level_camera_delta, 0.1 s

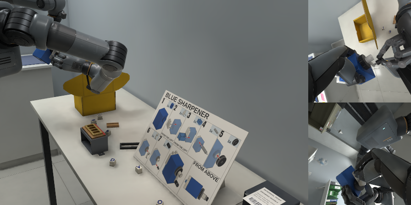R -442 341 1340, -80 -16 58, -51 -32 -80, 6, tips 17 36 123, 25 60 124, 6 57 124, -14 43 56. L -491 307 1398, -49 76 -43, -35 -62 -70, 51, tips 11 -15 123, 27 -81 125, 6 -83 125, -16 -85 121. Base. Camera 661, 1 37 93, 100 -3 0

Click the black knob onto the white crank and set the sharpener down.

R496499502500500500494t503518493i499489496m500491495r500500500 L500499500500500500485t510445476i497535490m500521495r501509499 B500500500
